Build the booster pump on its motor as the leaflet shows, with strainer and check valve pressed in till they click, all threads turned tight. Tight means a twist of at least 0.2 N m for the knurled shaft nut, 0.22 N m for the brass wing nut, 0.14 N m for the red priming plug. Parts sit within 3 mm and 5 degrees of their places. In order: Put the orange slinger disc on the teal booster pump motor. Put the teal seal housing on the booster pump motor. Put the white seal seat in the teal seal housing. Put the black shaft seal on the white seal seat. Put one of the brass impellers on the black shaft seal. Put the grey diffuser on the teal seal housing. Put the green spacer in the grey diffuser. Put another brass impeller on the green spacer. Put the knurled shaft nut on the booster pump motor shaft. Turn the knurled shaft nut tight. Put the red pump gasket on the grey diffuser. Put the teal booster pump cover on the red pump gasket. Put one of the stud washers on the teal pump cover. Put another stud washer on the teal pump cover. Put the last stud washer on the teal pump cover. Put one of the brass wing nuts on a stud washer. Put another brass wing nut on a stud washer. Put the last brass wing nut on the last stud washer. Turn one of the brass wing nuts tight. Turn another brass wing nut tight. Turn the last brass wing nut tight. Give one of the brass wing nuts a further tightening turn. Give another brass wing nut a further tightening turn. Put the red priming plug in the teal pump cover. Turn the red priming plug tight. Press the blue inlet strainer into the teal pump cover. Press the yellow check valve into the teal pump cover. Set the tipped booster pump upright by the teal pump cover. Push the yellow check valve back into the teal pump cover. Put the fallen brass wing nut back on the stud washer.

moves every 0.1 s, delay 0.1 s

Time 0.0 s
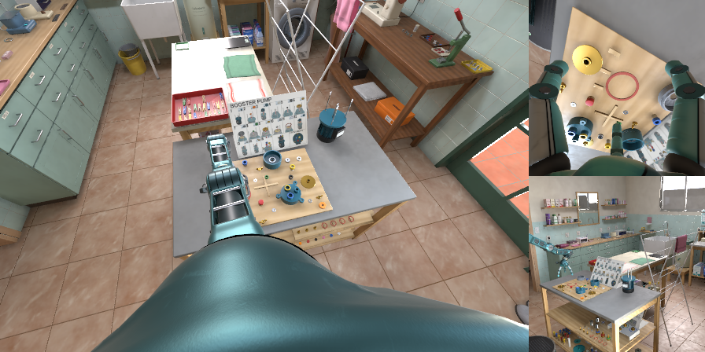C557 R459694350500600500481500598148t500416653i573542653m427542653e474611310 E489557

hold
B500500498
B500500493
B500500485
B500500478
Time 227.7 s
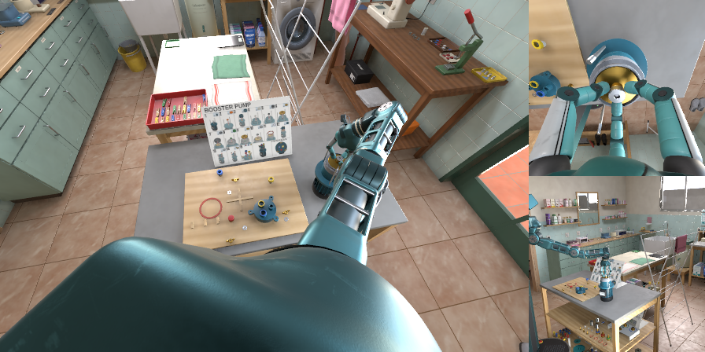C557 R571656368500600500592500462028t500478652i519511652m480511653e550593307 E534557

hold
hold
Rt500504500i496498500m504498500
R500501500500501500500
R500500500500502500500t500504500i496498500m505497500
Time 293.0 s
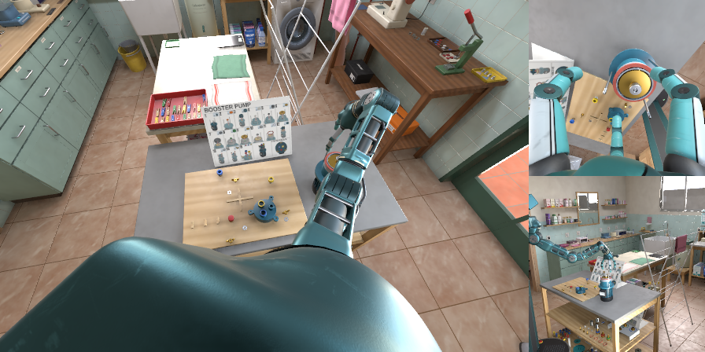C557 R570642379498600507508507401128t500427655i562536655m438536655e541609303 E534557

hold
hold
R490499492499497499500t500511500i495497500m504497500
R479498484498493499500t500515500i490494500m509495500
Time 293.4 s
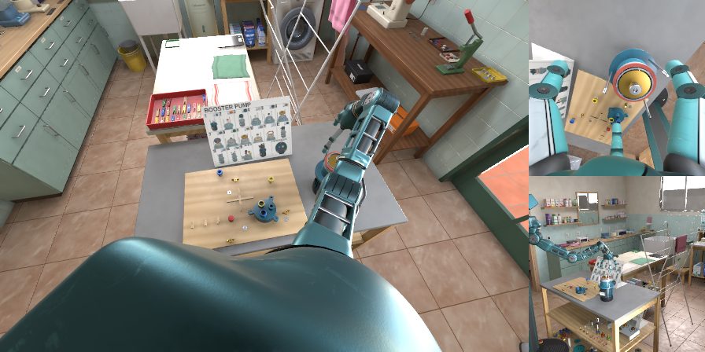C557 R570642379498600507508507401148t500415652i573542652m428542653e541609303 E534557

R467497476497490499500t500512500i490494500m510495500
R459497470497487499500t500507499i490494499m509495499
R454498466496485499500t500504500i496498500m507496500
R453500466496485500500t500504500i496498500m503498500
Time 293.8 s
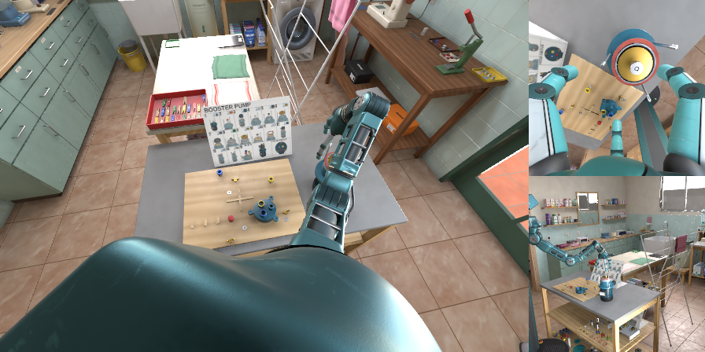C557 R558641369500600504522504403125t500430653i561535653m438536653e535618299 E534557

R453505467497484500500t500497500i497498500m501499500
R455512469498483500500t500499501i491495501m506496501
R459524474498484501500t500500499i499499500m502499500
R463535479498486501500t500503500i498499500m502499500
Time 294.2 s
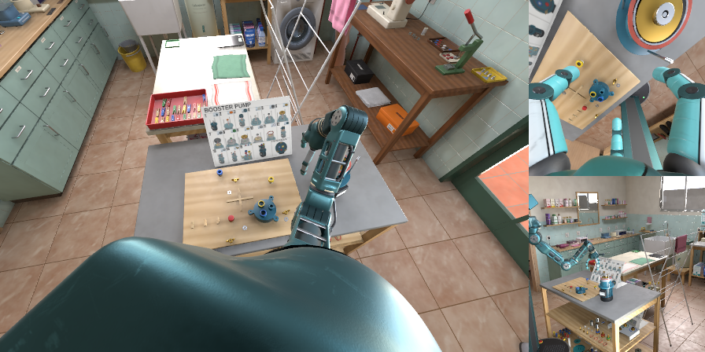C557 R538643355501600501544501410117t500430653i556532653m442533653e526628292 E534557

R465542483499486501500t500507500i495497500m506497500
R467545485500486500500t500502500i502501500m499501499
R468546486500486500500
R468545486500486501500
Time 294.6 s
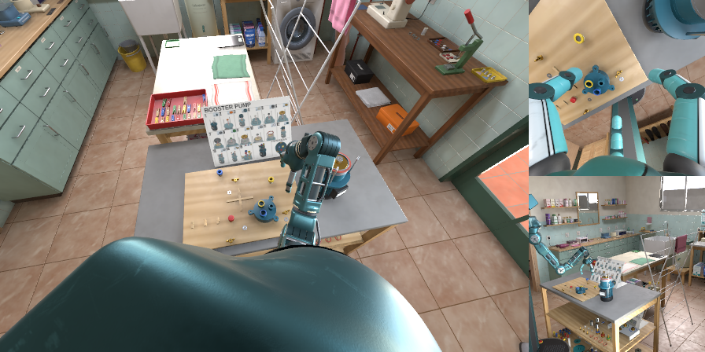C557 R523660347501600500562500421107t500436653i552530653m447531653e518638280 E534557

R467544486500485501500t500499500
R467543485500485500500
R467543485500485500500
R469540486500486501500
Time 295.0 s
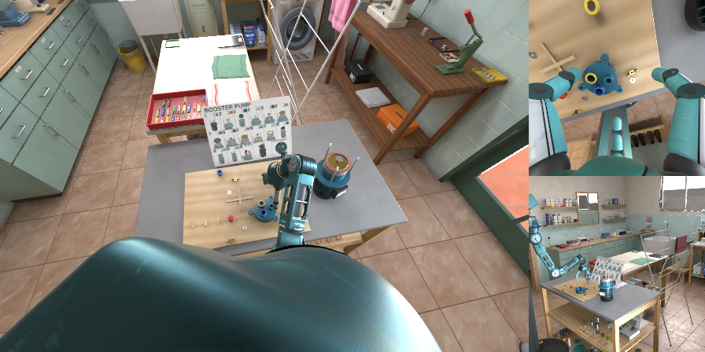C557 R511677342500600500575500434114t500434653i556533653m443533652e511644269 E534557

R476532489500488501500
R483522492500492500500
R491512496501496500500
hold
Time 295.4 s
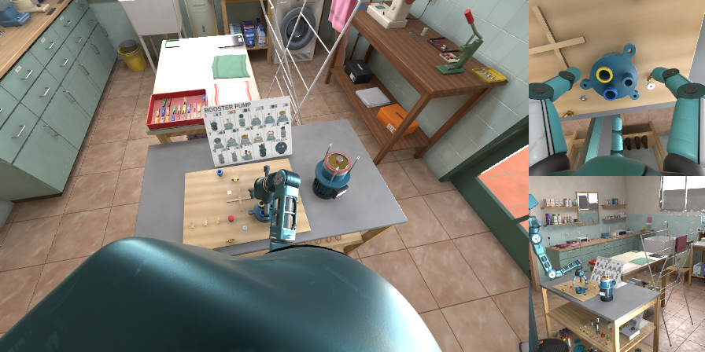C557 R499693336500600499587499451114t500434653i556533653m443533652e507646263 E534557

R500500500500500501500
hold
R500501500
R500511500
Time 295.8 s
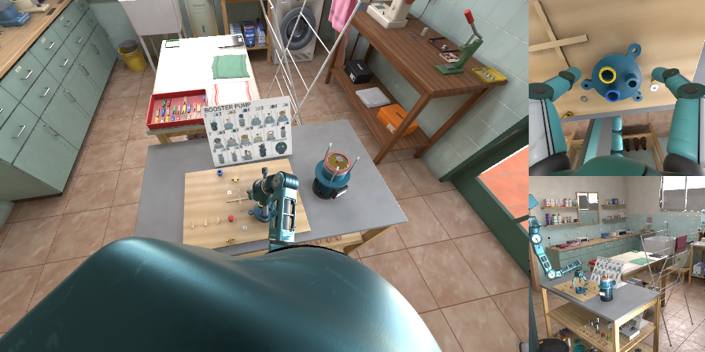C557 R498694336500600500588500452114t500434653i556533653m443533652e507646262 E534557

R500522500
R500529500
R500530500
R500524500
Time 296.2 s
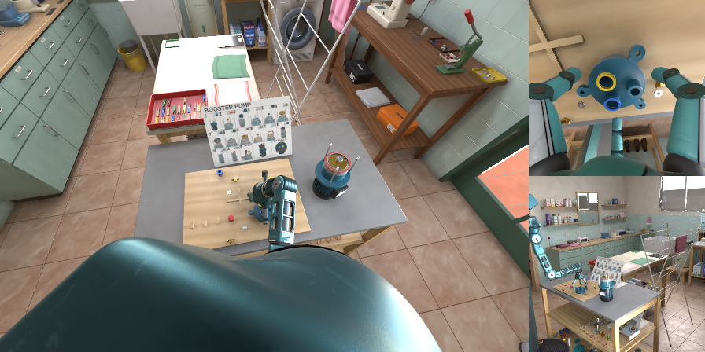C557 R498702336500600500588500452114t500434653i556533653m443533652e507646262 E534557

R500516500
R500508500
R500502500
hold
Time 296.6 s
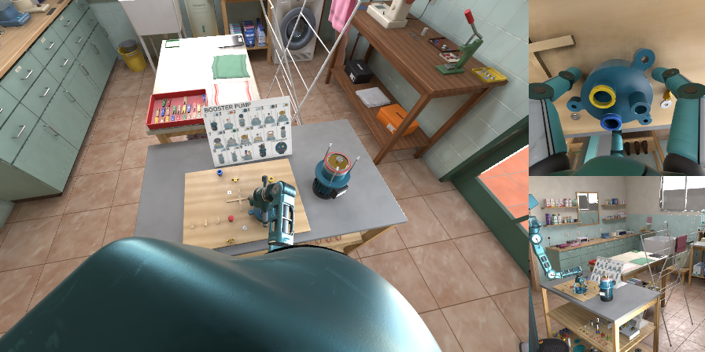C557 R498709336500600500588500452114t500434653i556533653m443533652e507646262 E534557

hold
Rt500507500i497498500m505497500
hold
Ri496498500
Ri496498500m505497501
Ri496498500m505497501
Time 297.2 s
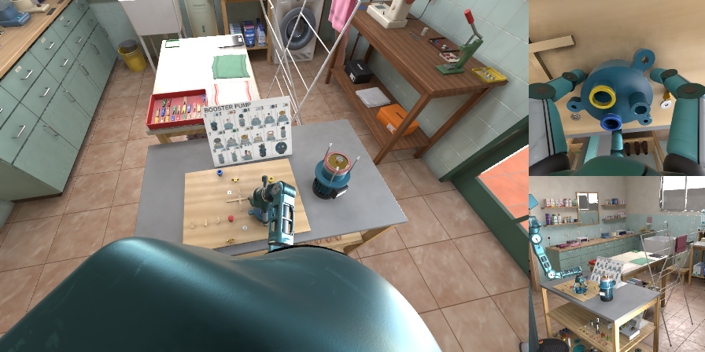C557 R498709336500600500588500452105t500440653i554531653m448530652e507646262 E534557

Ri496498500m505497500
Rt500502500i496498500m504498500
Rt500503500i496498500m499500500
Rt500504500i496498500
Ri501500500
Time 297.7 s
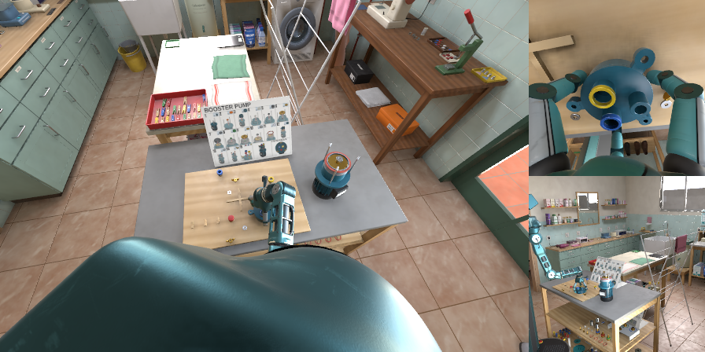C557 R498709336500600500588500452097t500443653i549528653m451529653e507646262 E534557

Rt500503500i494497500m506496500
Rt500515499i479488497m521488497
Rt500526496i466480491m534480491
Rt500529495i462478489m537479490
Rm536479490
Ri463479489
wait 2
R501488501
R504475502500502500500
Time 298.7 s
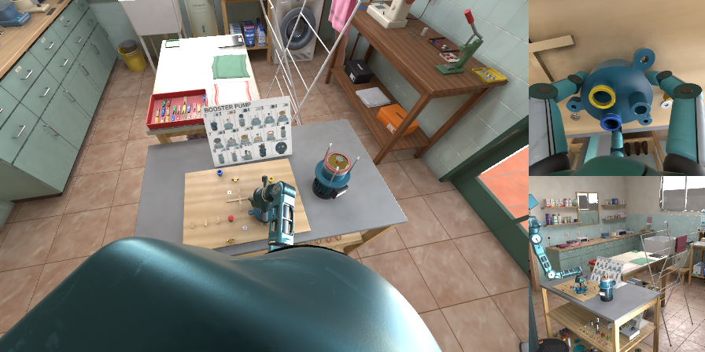C557 R498709336500600500588500452092t500445652i547527652m453527652e507646262 E534557

R512462505500507500500
R521455508500512500500
R527451511500515500500
R530451512500517500500
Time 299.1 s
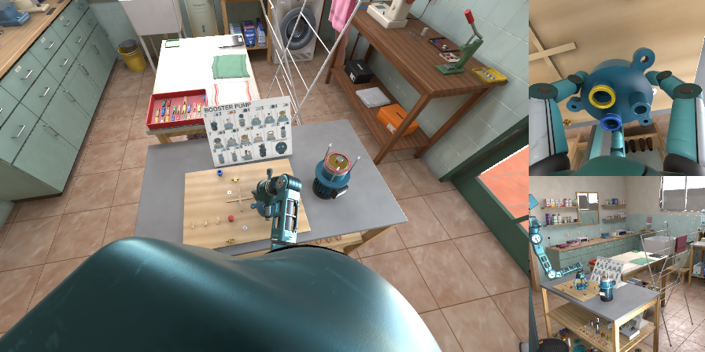C557 R503696338500600500583500444092t500445652i547527652m453527652e508646263 E534557

R531453513499518499500
R531453513499518499500
R531452512500518500500
R530452511500519500500
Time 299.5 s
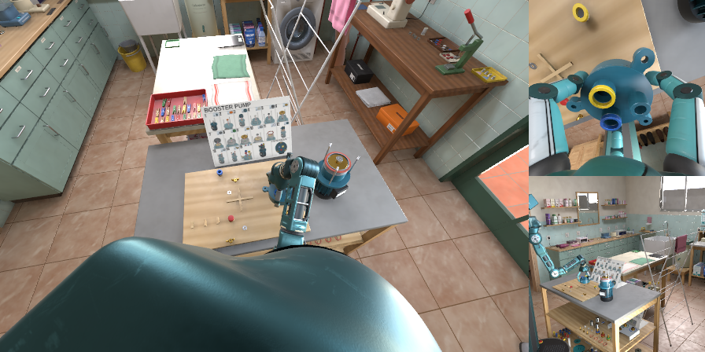C557 R516676343500600500566500425092t500445652i547527652m453527652e513643270 E534557

R528451509500519500500
R526450508500518499500
R527450508500517499500
R530453509500518500500
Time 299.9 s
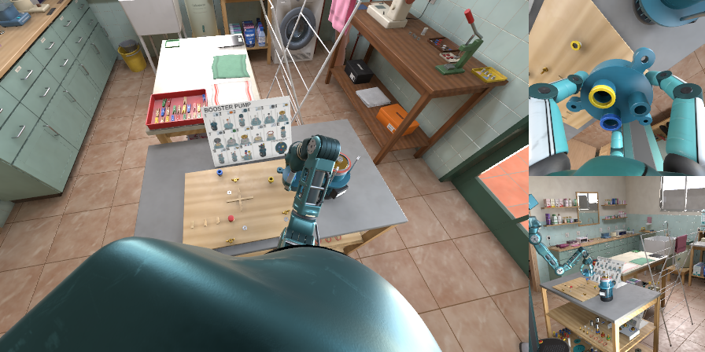C557 R528655347500600500542500409092t500445652i547527652m453527652e519637281 E534557

R537463514499518500500
R544475519499518500500
R549488523500518500500
R551497525500519499500i464478489m536480490
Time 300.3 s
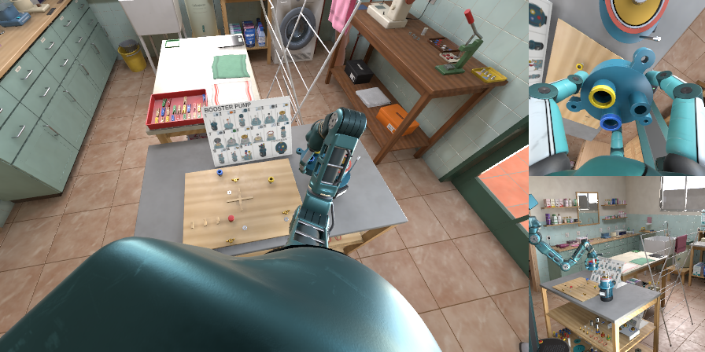C557 R543640353499600499517500401092t500445652i547527652m453527652e528627292 E534557

R549503525500518499500i464478489m536480490
R545506524501517499500i464478489m536480490
R536507519501514499500i464478489m536480490
R525506513501510499500i464477489m536480490
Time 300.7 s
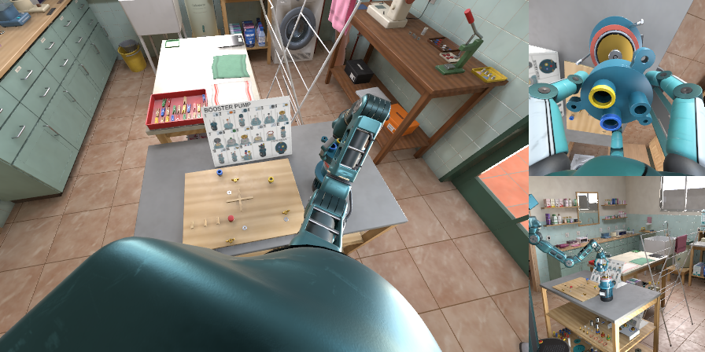C557 R564640364499600499490499400092t500445652i547527652m453527652e536618298 E534557

R512503507i464477489m536480490
Ri464477489m536480490
R499499500501500499500i464477489m536480490
Ri464477489m536480490
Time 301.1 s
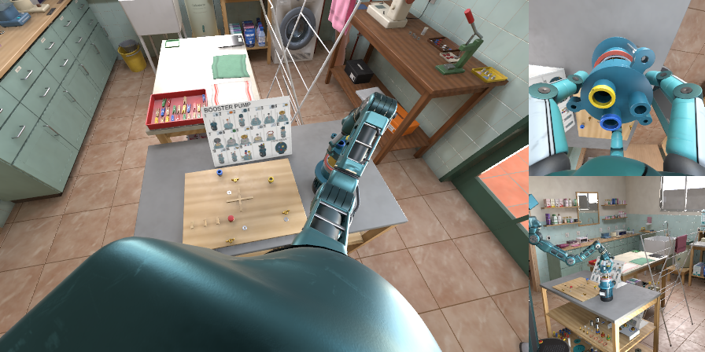C557 R571642367499600500481499402092t500445652i547527652m453527652e539615299 E534557

R500501500i464477489m536480490
R500508500i464477489m536480490
R500516499i464477489m536480490
R500519499i464477489m536480490
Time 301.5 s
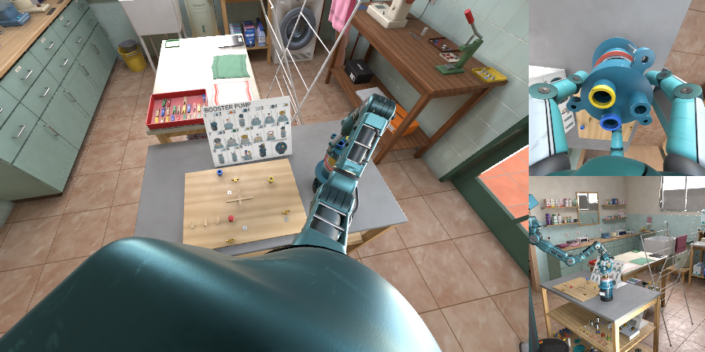C557 R571644368500600500481500402092t500445652i547527652m453527652e538616299 E534557

R500516500i464477489m536480490
R500512500i464477489m536480490
R499508499i464477489m536480490
Ri464477489m536480490
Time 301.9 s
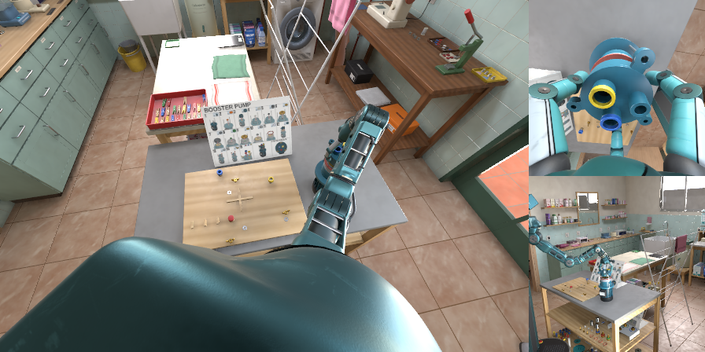C557 R571651368500600500481500402092t500445652i547527652m453527652e538618297 E534557

R500500500i464477489m536480490
Ri465477489m536480490
Ri465477489m536480490
Ri465477489m536480490
Ri465477489m536480490
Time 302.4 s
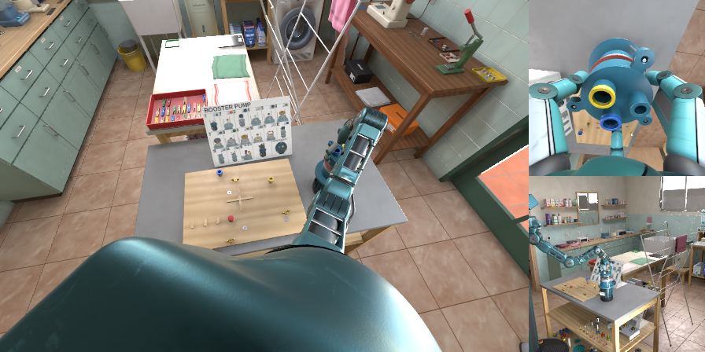C557 R571652368500600500481500402092t500445652i547527652m453527652e537619297 E534557

R500501500i465476489m536480490
R500507500i465476489m536481490
R500510499i465476489m536480490
R500509499i465476489m536481490
R500506500i465476489m536481490
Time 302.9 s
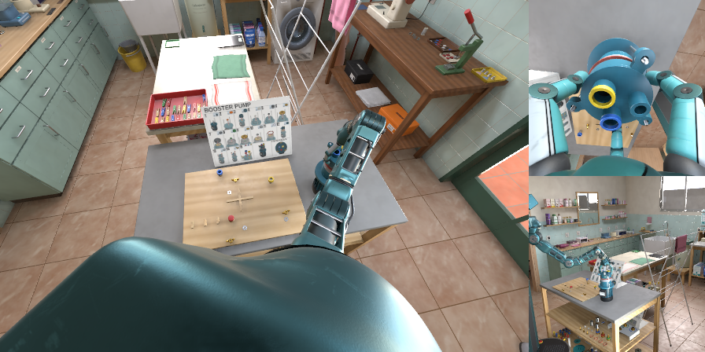C557 R571655368500600500481500402092t500445652i547527652m453527652e537620296 E534557

Ri465476489m536481490
Ri465476489m536481490
Ri465476489m536481490
Ri465476489m536481490
R500500500t500514498i481487497m519490497
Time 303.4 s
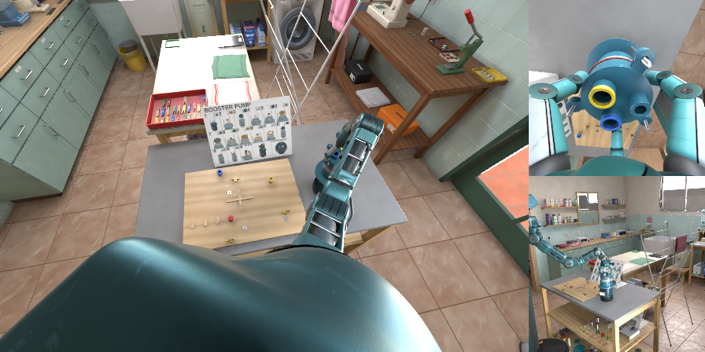C557 R571657368500600500481500402093t500445652i547527652m453527652e537620296 E534557

Rt500501500i500500501m500500501
Rt500499500i501500500m499500500
Rt500499500i501501500m499501500
Rt500498500i501501500m499501500
Rt500498500i502501500m498501500
Rt500492500i507504500m493504500
Rt500493500
Rt500495500i504503500
hold
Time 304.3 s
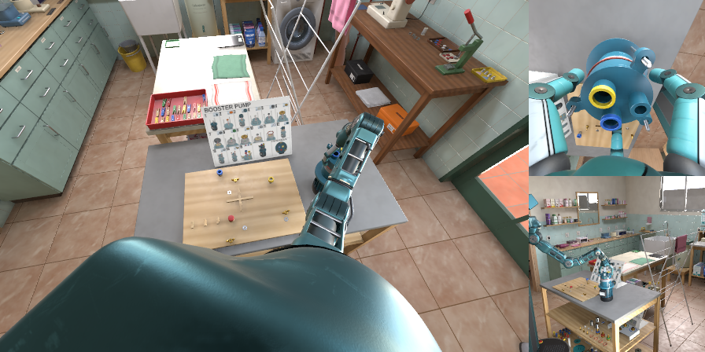C557 R571657368500600500481500402109t500437652i554531653m446531653e537620296 E534557

hold
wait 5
R500496500
R500488500
R500479500
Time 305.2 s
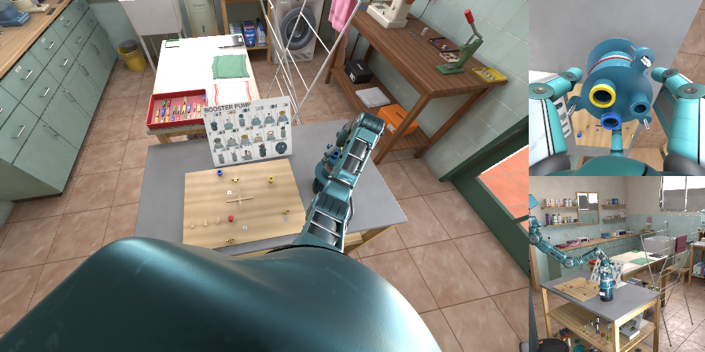C557 R571656368500600500481500402112t500436652i556532653m444532653e537620296 E534557

R500473500
R500473499
R500478500
R500486500
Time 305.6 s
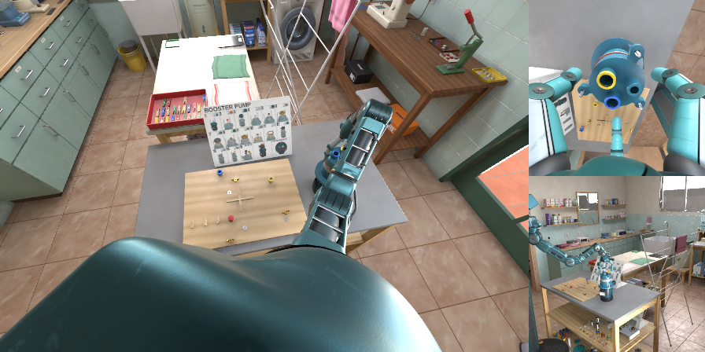C557 R571645368500600500481500402112t500436652i556532653m444532653e538617298 E534557

hold
hold
hold
hold
hold
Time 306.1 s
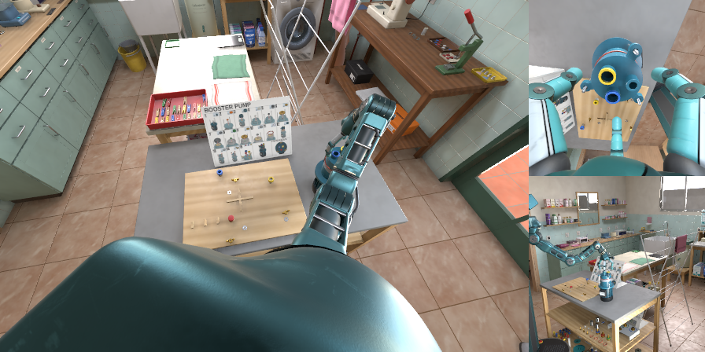C557 R571643368500600500481500402112t500436652i556532653m444532653e539615299 E534557

Rt500497500i503502500m498501500
Rt500490501i508505501m492505501
Rt500487501i514508500m486508500
Rt500484500i514508500m486508500
Rt500489499m490506499
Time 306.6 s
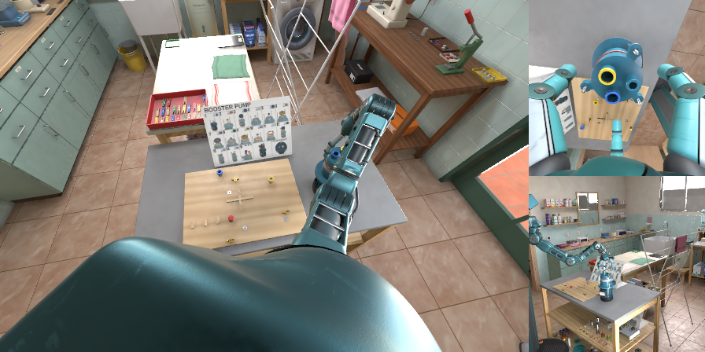C557 R571643368500600500481500402136t500424653i566538653m434538653e539615299 E534557

hold
Rm499501500
hold
R499499499500499500500t500506500i498499499m503498500
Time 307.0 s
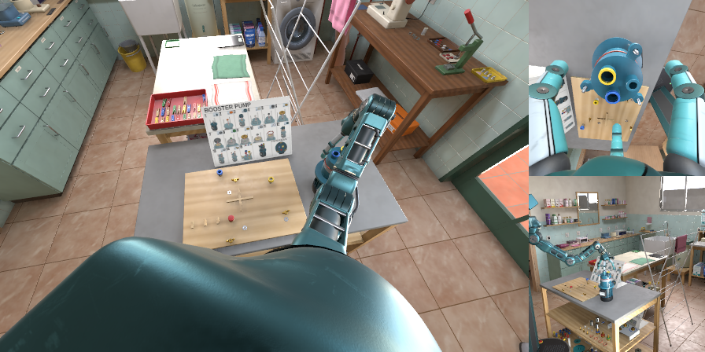C557 R571643368500600500481500402148t500416652i573542653m427542652e539615299 E534557

R494496496500496500500t500513500i493496499m508496500
R488492493500492500500t500512500i491495500m510494500
R481489489500487500500t500509500i490494500m510494500
R476487487500484500500t500506500i490494500m509495500
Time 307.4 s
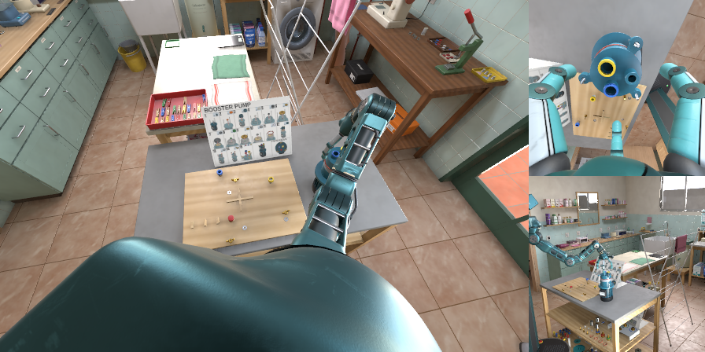C557 R567641366500600500489500401131t500428653i565538653m436537653e538616299 E534557

R472490487499482500500t500505500i490494500m509495500
R469493488499481500500t500504500i490494500m509495500
R466498490500481500500t500505500i490494500m510495500
R464503492500482501500t500507500i490494500m510494500
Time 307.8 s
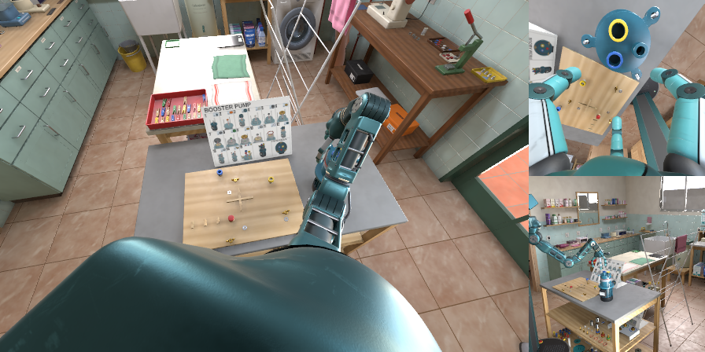C557 R555637360501600500516500401110t500434653i553531653m446531653e535620297 E534557

R462508493499482501500t500508500i490494500m510494500
R461512495499482501500t500508500i490494500m510494500
R459516496499481500500t500508500i490494496m510494497
R458517497500481500500t500508500i490494491m510494492
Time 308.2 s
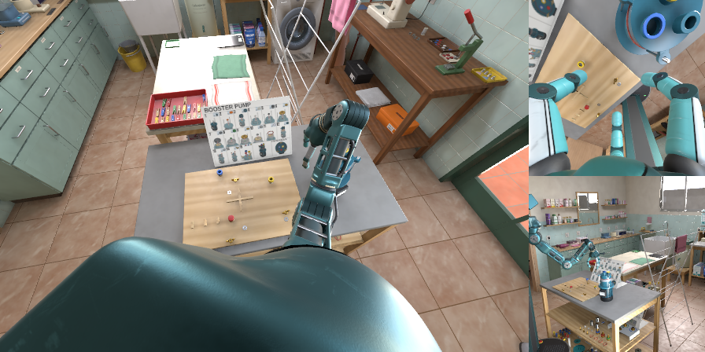C557 R539641358500600500542500409085t500443653i541524653m458524653e528625295 E534557

R458519498500482501500t500508500i490494487m510494488
R458520498500482501500t500510497i490494488m510494487
R458519498500482501500t500512492i491495492m510494491
R459518499500482500500t500512489i491495496m509495495
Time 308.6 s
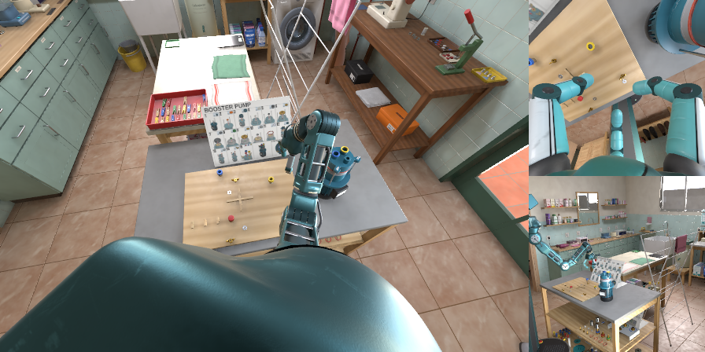C557 R521649356500600500565500424057t500455651i528516639m471516640e520630292 E534557

R460517499500482500500t500512487i493496498m508495498
R461516499500481501500t500511491
R463516500500481501500t500509495
R465516501500482500500t500507498
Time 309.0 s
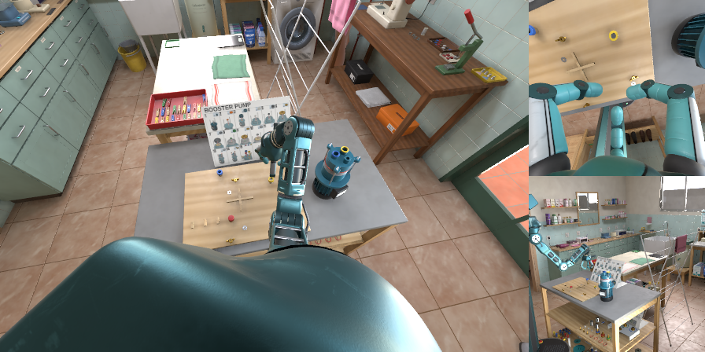C557 R504656356500600500583500445034t500470637i520512636m480511636e512632290 E534557

R467516501500482500500t500505499
R467515502500482501500t500499501
R468515503500481501500t500500498i494497497m505497497
R469515503500481500500t500502500i499500500m500500501
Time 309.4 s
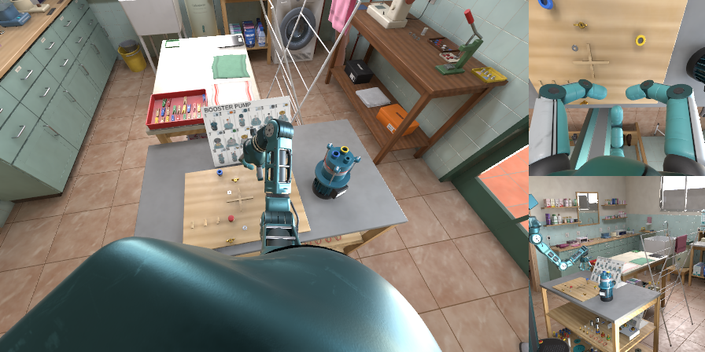C557 R489663357500600500595500469030t500474637i520511636m481511636e506632291 E534557

R469516503500482500500t500504498i497498498m503498498
R469516503500482501500t500507498i495497497m506497497
R470516503500482501500t500501501i502501502m498501501
R471516504500482500500i503502502
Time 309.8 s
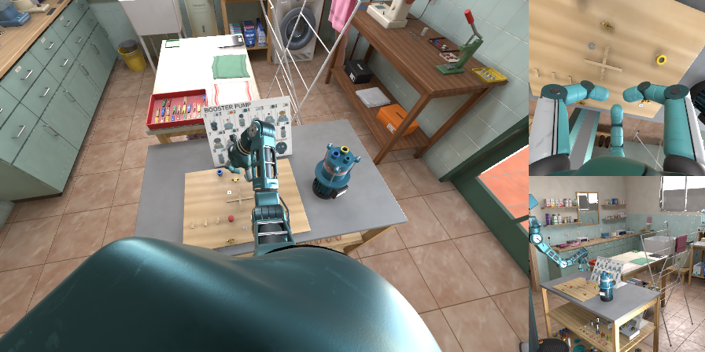C557 R476670358500600500600500496020t500479634i515509633m486508634e501630294 E534557

R471515505501482500500
R470516504500481501500
R471516503500482501500
R474514504500484500500
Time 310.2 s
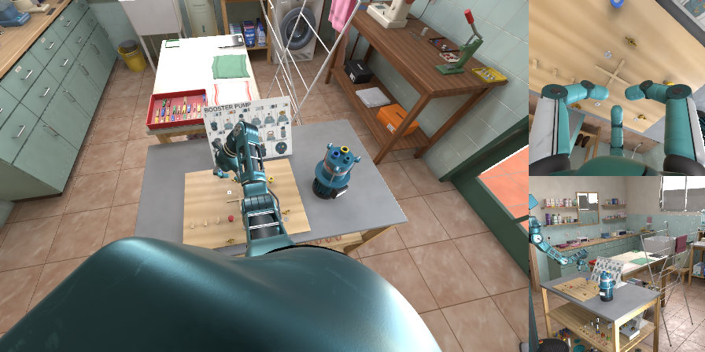C557 R464677359500600499597500523028t500478637i519511636m481511637e494625298 E534557

R479511503501487500500
R485507502501490500500
R493504501
hold
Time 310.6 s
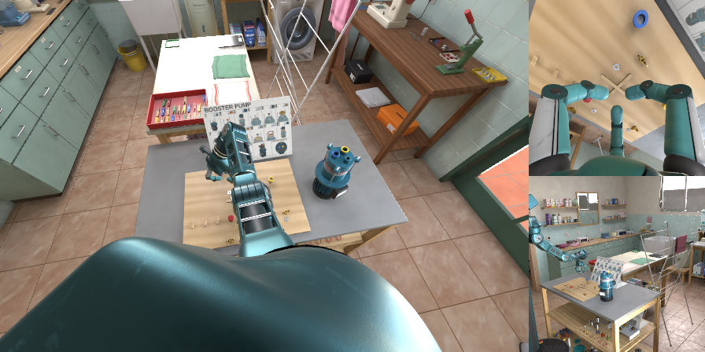C557 R456681360501600500592499539028t500478637i519511636m481511637e489618303 E534557

R500500500500500501500
hold
hold
hold
R501504500e500505500
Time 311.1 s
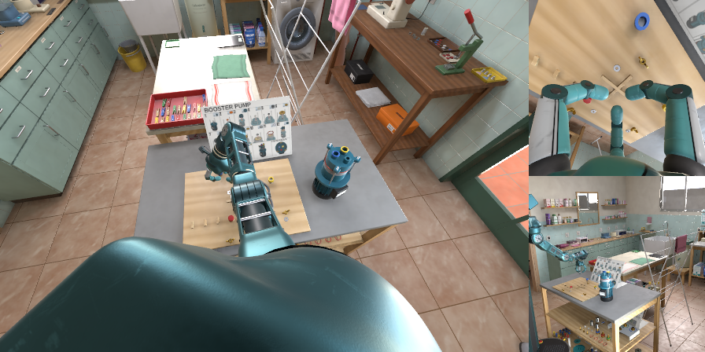C557 R455681361500600500591500540028t500478637i519511636m481511637e488618304 E534557

R501511500e500512500
R500519499e500518500
R500524500e499519501
R500525500e500519501
